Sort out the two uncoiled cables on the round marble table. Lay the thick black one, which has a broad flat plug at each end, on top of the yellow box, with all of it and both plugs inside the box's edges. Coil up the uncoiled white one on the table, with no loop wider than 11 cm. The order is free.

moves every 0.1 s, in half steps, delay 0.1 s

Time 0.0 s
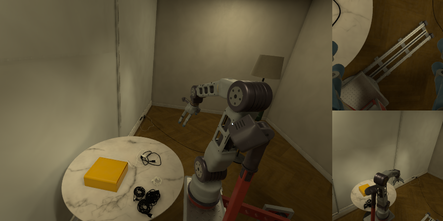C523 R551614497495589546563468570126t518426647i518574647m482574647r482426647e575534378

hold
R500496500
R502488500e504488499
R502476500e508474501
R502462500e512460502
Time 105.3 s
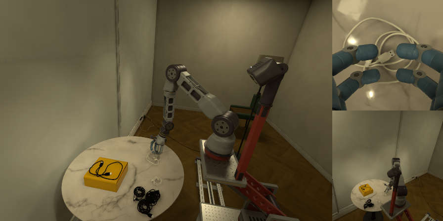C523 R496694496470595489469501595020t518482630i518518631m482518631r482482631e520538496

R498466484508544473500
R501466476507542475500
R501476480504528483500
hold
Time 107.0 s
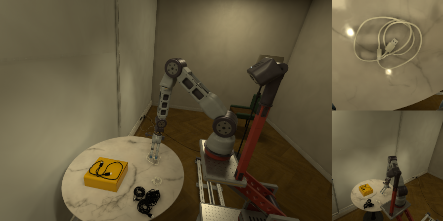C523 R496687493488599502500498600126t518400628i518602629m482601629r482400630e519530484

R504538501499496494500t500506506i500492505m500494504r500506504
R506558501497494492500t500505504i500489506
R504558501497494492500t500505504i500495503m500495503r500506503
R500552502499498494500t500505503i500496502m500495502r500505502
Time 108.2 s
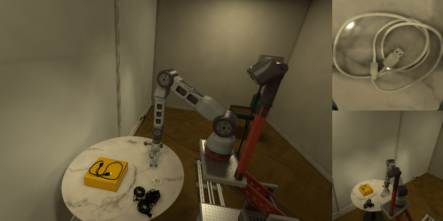C523 R497706493494600500496500600126t518410636i518590637m482590636r482411637e509548489

Ri500498501m500499501r500502501
Rt500503503i500494504m500496504r500506504
Rt500507505i500491506m500492506r500509506
Rt500510506i500489507m500489507r500511507
Rt500511507i500489507m500488507r500510507
Rt500510506i500489505m500488506r500510505
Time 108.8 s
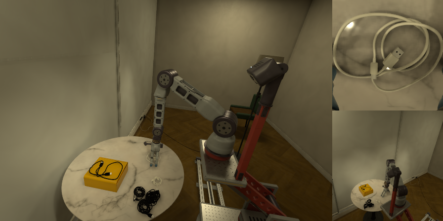C523 R497706493494600500496500600126t518416641i518582642m482584641r482418642e509548489

Rt500508504i500489503m500489504r500511503
Rt500507502i500489501m500489502r500512502
Rt500506500i500490500m500490501r500511501
Rt500506500i500490500m500489500r500512501
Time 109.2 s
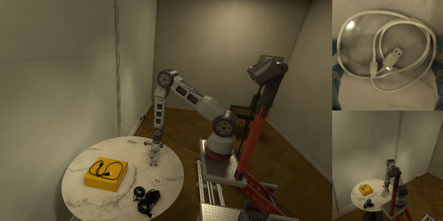C523 R497706493494600500496500600124t518428647i518568647m482571646r482428646e509548489

Rt500506500i500490500m500488501r500513501
R498504500500500500500t500508500i500489500m500486501r500515501
Rt500509500i500488500m500486501r500515501
Rt500508500i500488500m500486501r500515501
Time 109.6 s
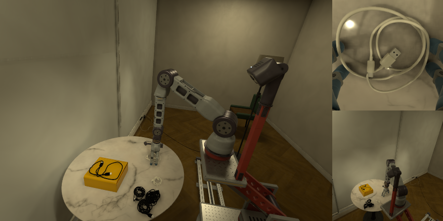C523 R497706493495600500496500600100t518438647i518554647m482562646r482437645e509547489

R498504502t500507500i500488500m500486501r500515501
Rt500507500i500488500m500486501r500516501
Rt500507500i500488500m500486501r500515501
Rt500507500i500490500m500486501r500515501
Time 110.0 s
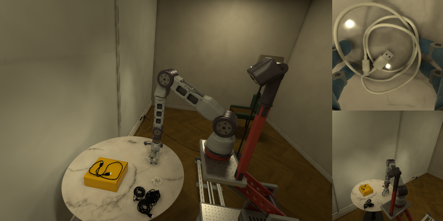C523 R497705493495600500496500600077t518448647i518541647m482553646r482447646e509547489

Rt500508500i500495500m500487501r500514501
Rt500508500i500496500m500487500r500514501
Rt500508500m500488500r500513501
Rt500508500m500488500
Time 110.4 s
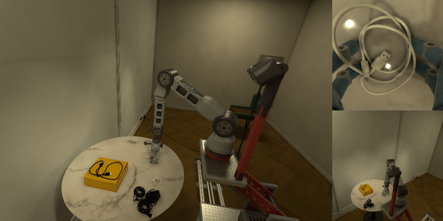C523 R497705493495600500496500600061t518457647i518534647m482544646r482454646e509547488

Rt500509500m500490500r500513500
Rt500505500m500495500
Rt500505500m500495500
Rm500495500r500511500
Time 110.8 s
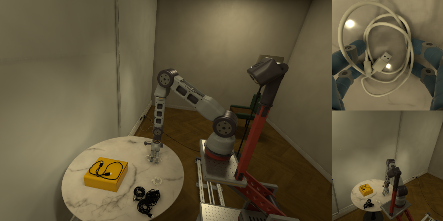C523 R497705493495600500496500600052t518465647i518533647m482539646r482458646e509547489

Rr500505501
hold
hold
hold
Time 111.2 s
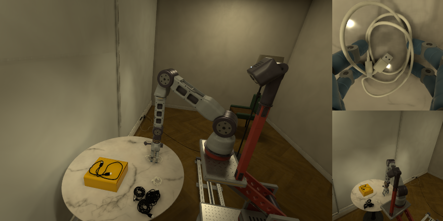C523 R497705493495600500496500600049t518468647i518533647m482539646r482458646e509547489

hold
Rt500502499m500499500r500501500
Rt500508498i500489498m500489499r500511499
Rt500515496i500479495m500479496r500521497
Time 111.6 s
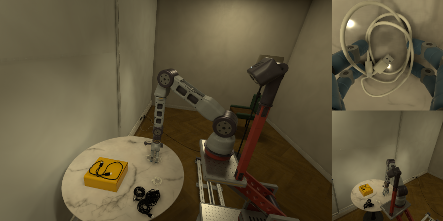C523 R497705493495600500496500600048t518469647i518533647m482539646r482458646e509547489

Rt500518495i500474492m500472494r500529495
Ri500482494m500479495r500524496
Rt500506500i500493499m500491499r500513499
Rt500500503i500503504m500502503r500499502
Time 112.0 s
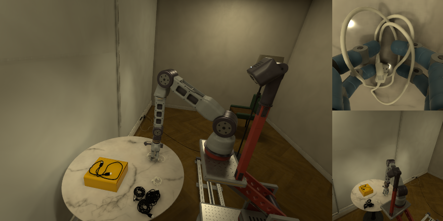C523 R497706493495600500496500600006t518487642i518508640m482515642r482482642e509548489

Rt500498503i500507505m500506503r500494503
Rt500499502i500505503m500504502r500495502
Ri500502502r500497502
Rt500499502i500501501m500502502r500496502
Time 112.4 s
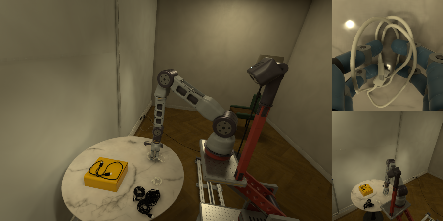C523 R497706493495600500496500600011t518487644i518514644m482518644r482480644e509548489

Ri500501501
hold
hold
hold
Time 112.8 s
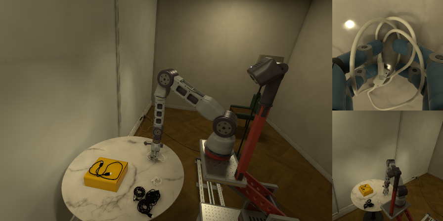C523 R497705493495600500496500600011t518487645i518514645m482518645r482480645e509547489

Rt500498501i500501501m500503501r500496501
Rt500484506i500515505m500516505r500484505
Rt500455506i500543505m500541505r500461505
Rt500441500i500559498m500556500r500445500
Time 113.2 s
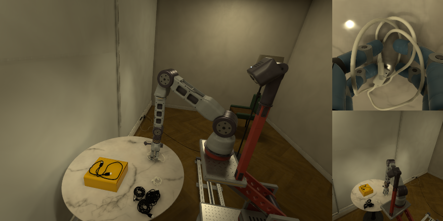C523 R497705493494600500496500600022t518483648i518521649m482522647r482477646e509547489

Rt500444494i500554492m500554495r500446495
Rt500457486i500530492m500541488r500451488
Rt500484494i500511496m500514495r500449484
Rt500498499m500501499
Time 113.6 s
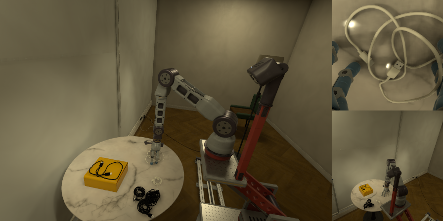C523 R498706492496600499496501600126t518418642i518578644m482581643r482424646e509548489

Rt500505503m500495502r500492495
Rt500505502i500499500r500510505
R498498500r500514508
Rr500512506
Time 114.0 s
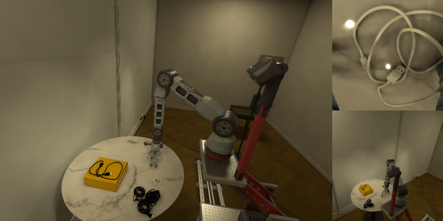C523 R497706493495600500496500600126t518420644i518578644m482579644r482409638e509548489

Rr500507503
hold
hold
R500480502
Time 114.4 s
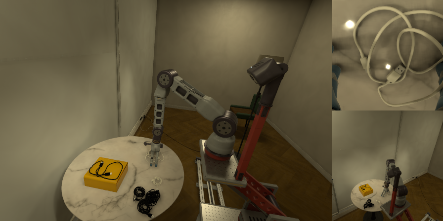C523 R497706493495600500496500600126t518422644i518577644m482579644r482422644e509548489

R501462504
R499458506
R497470505
R497476505498500500500i500501500
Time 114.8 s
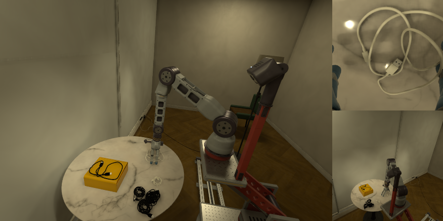C523 R497700494494600501496499600126t518422644i518577644m482578644r482422644e511543488

R497476505498500502500
R495476505
R494478503
R494476503498500500500
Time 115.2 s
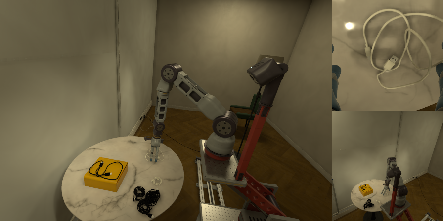C523 R496695494493600501496499600126t518422644i518578644m482578644r482422644e514538487

R495468505498500502500
R497474505
hold
hold
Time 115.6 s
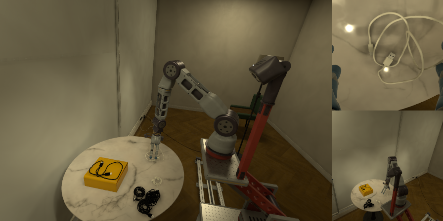C523 R495690495490600501496498600126t518422644i518578644m482578644r482422644e517533486

hold
hold
R500500500500500500500t500501501i500498501
Rt500505502i500495502m500496502r500503502
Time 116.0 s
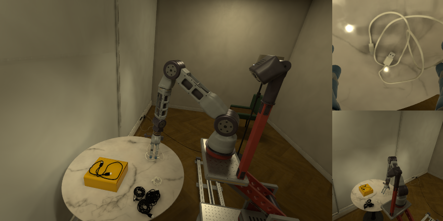C523 R495690495490600501496498600126t518422644i518578644m482578644r482422644e517533486

Rt500508503i500492502m500492503r500507503
Rt500511502i500490501m500489502r500510502
Ri500489501m500490501r500511501
Rt500505500i500490500m500490500r500510500
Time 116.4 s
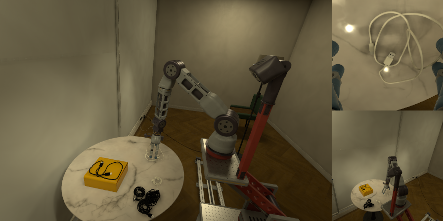C523 R495690495490600501496498600120t518432647i518568647m482569647r482430647e517533486

Rt500504500i500490500m500491500r500510500
Rt500506500i500489500m500490500r500510500
Rt500508500i500490500m500489500r500511500
Rt500508500i500495500m500495500r500505500
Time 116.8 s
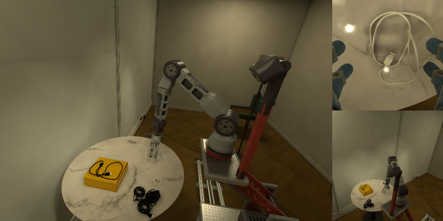C523 R495690495490600501496498600103t518438647i518557647m482559647r482441647e517533486

Rt500508500i500496500m500495500r500505500
Rt500504500i500499500m500498500r500501500
Rt500500501i500491500m500490500r500509500
Rt500497500i500499500m500499500r500501500
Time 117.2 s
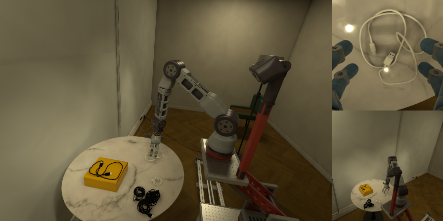C523 R495690495490600501496498600088t518447647i518551647m482552647r482448647e517533486

Rt500501499m500499500r500501500
Rt500504499m500502500
Rm500501500
hold
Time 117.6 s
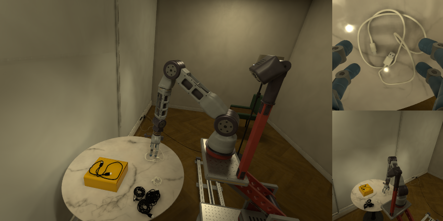C523 R495690495490600501496498600085t518448647i518549647m482549647r482451647e517533486

Rt500501500
hold
hold
Rt500499500i500502500m500501500r500498500
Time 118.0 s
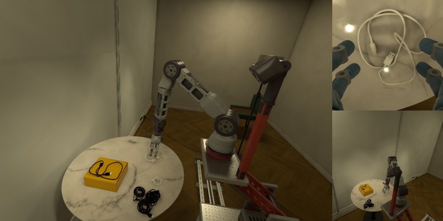C523 R495690495490600501496498600084t518450647i518549647m482550647r482451647e517533486

Rt500494501i500507501m500507501r500493501
Rt500489502i500515501m500515501r500485501
Rt500480500i500519500m500519500r500481500
Rt500483499i500515499m500515499r500485499
Ri500511499m500511499r500489499
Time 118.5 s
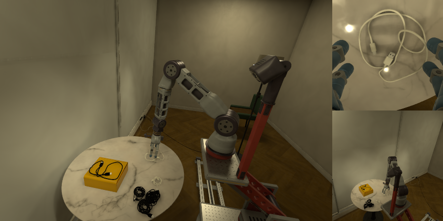C523 R495690495490600501496498600110t518437648i518563648m482563648r482437648e517533486

hold
Rt500499500
Rt500499500
hold
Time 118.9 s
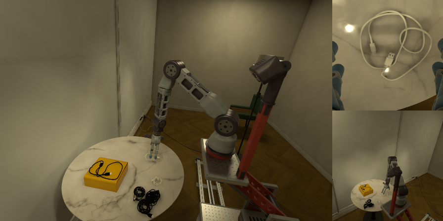C523 R495690495490600501496498600126t518426647i518574647m482574647r482426647e517533486

hold
hold
R502494498500502502500t500503500i500497500m500497500r500503500
R502490498501502506500t500507500i500493500m500493500r500507500
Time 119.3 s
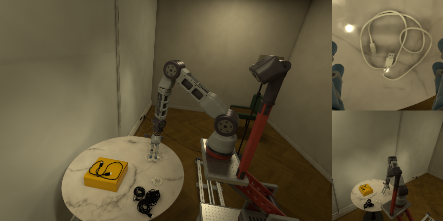C523 R495690495490600501497498600126t518426647i518574647m482574647r482426647e517533486

R502486500501504506500t500510500i500491500m500491500r500509500
R502488502501504506500t500510500i500490500m500490500r500510500
R502488500t500509500i500490500m500490500r500510500
R504486499501504504500t500507499i500490499m500489499r500510499
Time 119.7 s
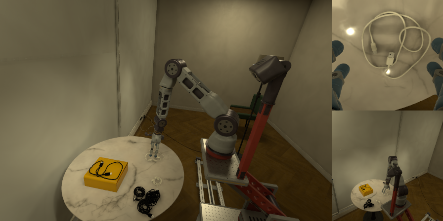C523 R495687495487599501499499600109t518437647i518563647m482563647r482437647e519530486

R506484499500506502500t500505499i500490499m500490499r500510499
R508484499500508502500t500505500i500490500m500490500r500510500
R510488497500508500500t500507500i500490500m500490500r500510500
R512492496500510500500t500508501i500489496m500489496r500511496
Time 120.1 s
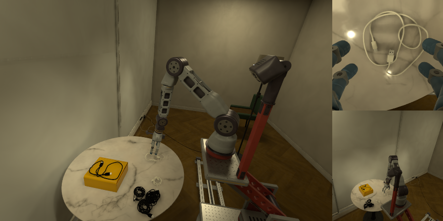C523 R497684495486599502503498600090t518445646i518551647m482551647r482449647e521528485

R512494498500512500500t500508500i500488491m500488491r500512491
R512494498500514500500t500508499i500489487m500489487r500511487
R514496498498514500500t500508495i500490488m500490488r500510488
R514498498498514498500t500508492i500490492m500490492r500510492
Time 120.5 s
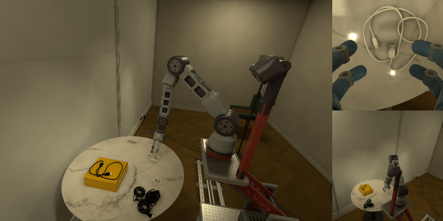C523 R499683495486599503512498599064t518455646i518535636m482535636r482465636e523526485

R514500498498516498500t500509489i500490496m500490496r500510496
R514500498500516498500t500509489i500490499m500490499r500510499
R516502498500516498500t500510492i500495500m500495500r500505500
R516504498500516498500t500508496i500495500m500495500r500505500
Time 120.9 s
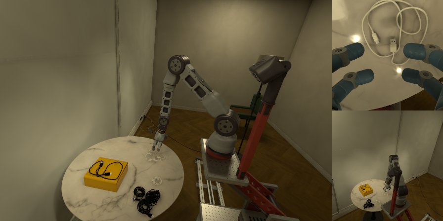C523 R502683494487599504523499597040t518467633i518524631m482523631r482476631e523526485

R516504498500516498500t500507499
R514506498497514496500t500506500i500497500r500503500
R514506498497514496500t500506500
R512508498500514498500t500502499i500498499m500498499r500502499
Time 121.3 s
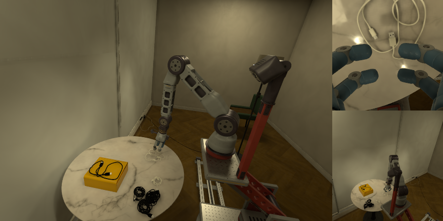C523 R505684494490599504533500594028t518476631i518520631m482520630r482480631e523526485

R512506498500514498500t500505498i500493497m500492497r500507497
R510508499499512496500t500502500i500501500m500499500r500500501
R510508499499510496500t500503499i500497499m500497499r500503499
R508510499500508498500t500500501i500503502m500504502r500497502
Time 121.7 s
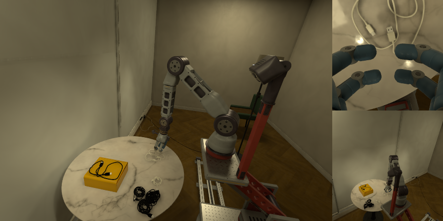C523 R507685494492600505541499591020t518481630i518516629m482516629r482484629e522527486

R506510499500506498500i500502501
R504510499498504498500r500497501
R502510500
R502506500500502500500
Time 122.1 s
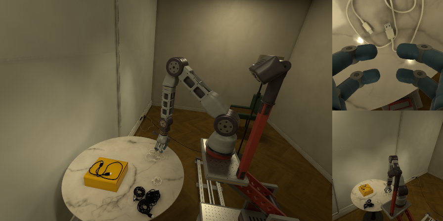C523 R509687493493600504545499589022t518481631i518519631m482519631r482481631e521529487

hold
R500500500
hold
hold
R501526506499464496500
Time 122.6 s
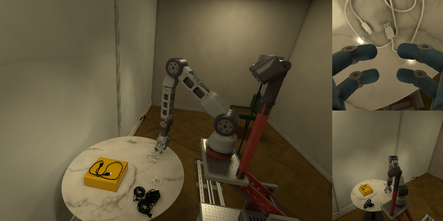C523 R509688493493600504546499589022t518481631i518519631m482519631r482480631e520530487

R501552510501434492500
R502568514499446492500
R502564512499478494500
R501560510497498496500
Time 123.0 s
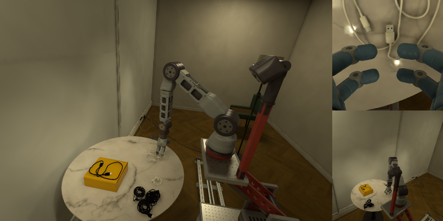C523 R509698495497600502516498599022t518481631i518519631m482519631r482480631e515541492

R499554504
R498542502
R500532500500500500500
R500520500
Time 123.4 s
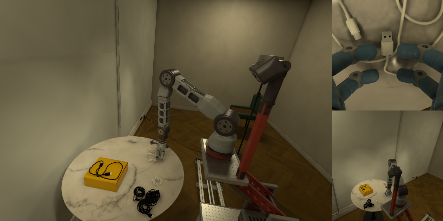C523 R509708496498600501516499599022t518481631i518519631m482519631r482480631e511550495

R500514500
hold
hold
hold
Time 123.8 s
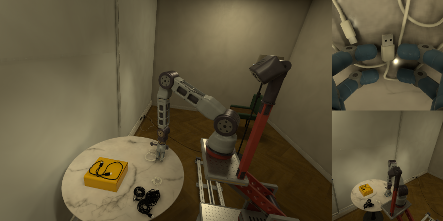C523 R509710496498600501516499599022t518481631i518519629m482519630r482480630e511551495

Ri500501502
hold
Rt500503500i500500502m500499500r500501501
Rt500505500i500497502m500495500r500504501
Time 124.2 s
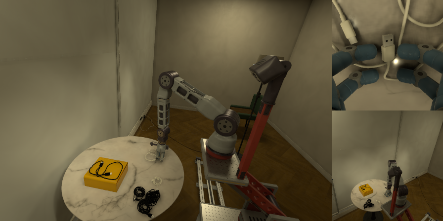C523 R509710496498600501516499599023t518481631i518519629m482519630r482480630e511551495

Rt500505500
Rt500504500i500501501m500495500r500505500
R500506500t500503500m500495500r500505500
Rm500495500r500505500
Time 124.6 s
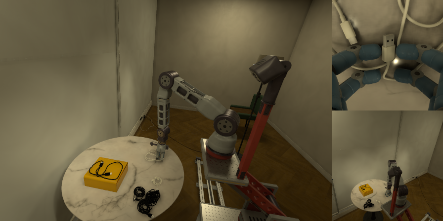C523 R509710496498600502516499599016t518486631i518518629m482514630r482484630e511551495

Rt500498500
Rm500495501r500504501
Rr500504501
Rm500496501r500504501
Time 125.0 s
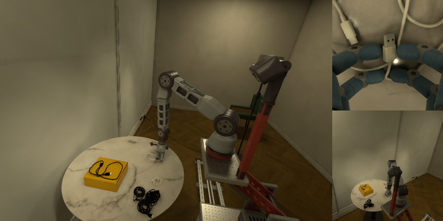C523 R509710496498600501516499599016t518486630i518518629m482510630r482488630e511551495

Rm500495500r500504500
Rm500495500r500505500
Rm500495500
Rt500501500m500499500r500501500
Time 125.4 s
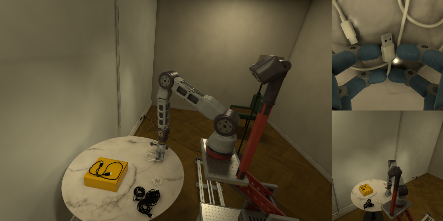C523 R509710496498600501516499599017t518485631i518518629m482507631r482491630e511551495

R500506500500500500500t500505498i500496499m500495497r500505497
Rt500508496i500492497m500490494r500510494
Rt500509495i500489495m500487492r500513492
Rt500506497i500490496r500513493
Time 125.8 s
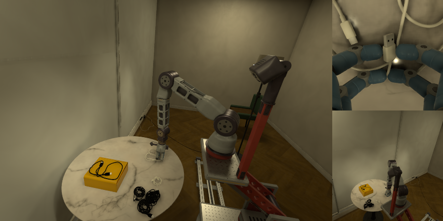C523 R509710496499600501516499599009t518490628i518515628m482506630r482491630e511551495

Rt500504499m500487494
Rm500488494r500513494
Ri500493497
Rt500504499m500487494r500514494
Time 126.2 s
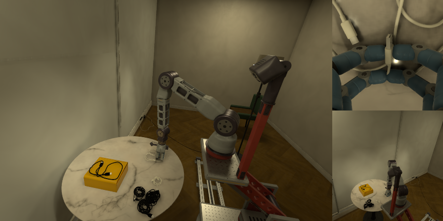C523 R509710496499600501516499599004t518493627i518513627m482505629r482492629e511551495

R500498500i500492497
R500488500m500487493
R500472500t500504498i500491496m500486492r500514492
R502454500t500505498r500515492
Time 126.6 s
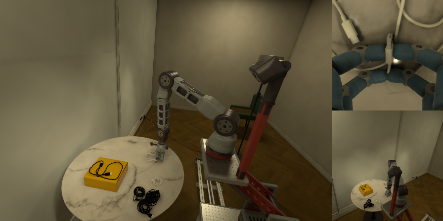C523 R509708496499600501516499599003t518493628i518512629m482505631r482492631e512549494

R502440498502502502500
R502426498505502505500
R504416497505500507500
R504406497505500509500
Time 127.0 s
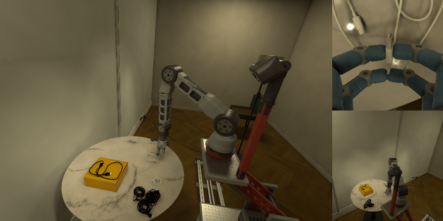C523 R509695496496600504517497599003t518493628i518512629m482505631r482493631e518535490

R504420497505500507500
R502456498
R500490500
hold
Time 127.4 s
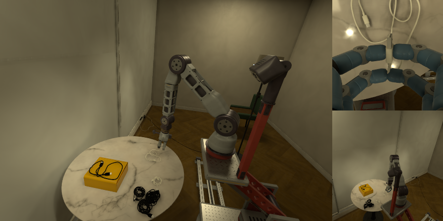C523 R510682496492599506517495598003t518493628i518512629m482505631r482493631e524525486

hold
R490454501496502499500
R482406502492504497500
R480378503496502501500
